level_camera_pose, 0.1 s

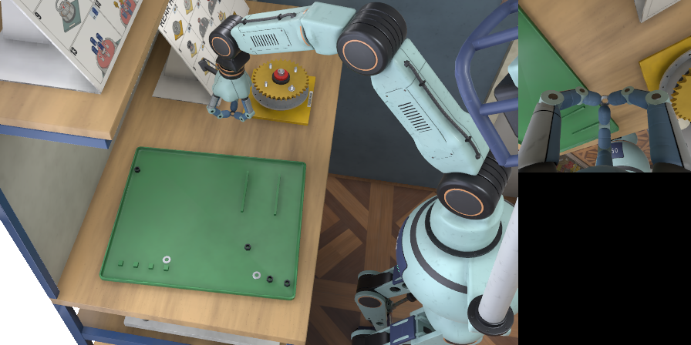R -54 1152 1028, -1 100 0, 93 1 37, 13, tips 0 -14 132, 13 7 132, -13 7 132. Base. Camera 1255, 1 81 59, 100 -1 0
R486788507499600500593501537013t500500500i500500500m500500500 B500500500

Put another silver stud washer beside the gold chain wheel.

R496788521499600500588501547000t500503498i496498497m504497497
